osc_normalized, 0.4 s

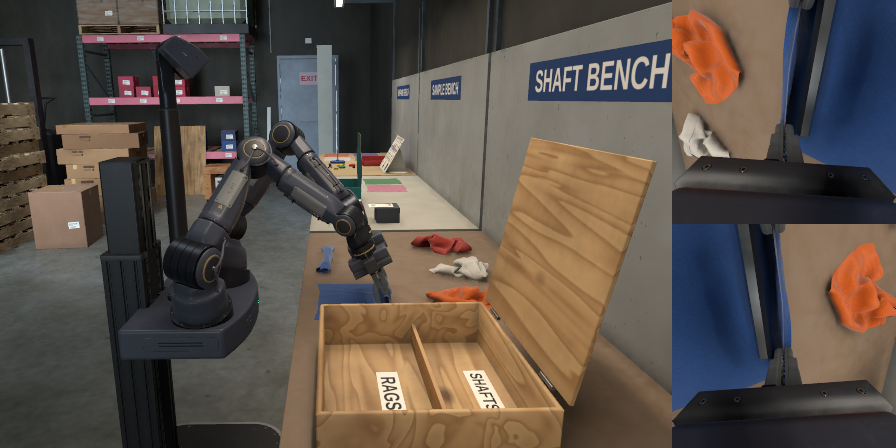R 550 -70 857, 45 0 -89, 89 0 45, 2. L 552 81 857, 45 0 -89, -89 -2 -45, 2. Base. Camera 410 -1435 1374, 0 97 -23, 100 -1 -1

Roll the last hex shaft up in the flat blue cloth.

[-0.139, -0.002, -0.053, 0.000, -0.245, -0.002, 1.00, -0.137, 0.003, -0.035, 0.012, -0.249, 0.007, 1.00, 0.000, 0.000, 0.000]
